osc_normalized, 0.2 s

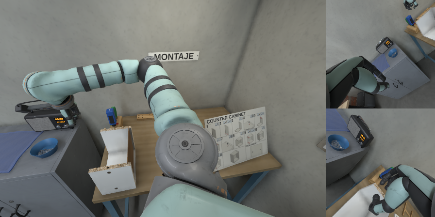R 475 -320 360, -7 8 -99, 62 -78 -11, 16, tips 13 18 91, 14 56 92, 5 36 62. L 544 166 462, 6 -4 -100, -64 77 -7, 0, tips 12 -31 105, 14 -48 105, 6 -37 62. Base. Head -70 35. Camera 27 -83 692, 28 -77 -57, -94 -34 1

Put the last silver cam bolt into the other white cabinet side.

[-0.203, -0.221, -0.128, 0.002, 0.028, -0.108, 0.71, 0.000, 0.000, 0.000, 0.000, 0.000, 0.000, 0.000, 0.000, 0.000, 0.000, -0.002, 0.000, 0.000, 0.000, 0.000, 1.00, 0.000, 0.000, 0.000, 0.000, 0.000, 0.000, 0.000, 0.000, 0.000, 0.000, 0.000, 0.000, 0.000, 0.000]
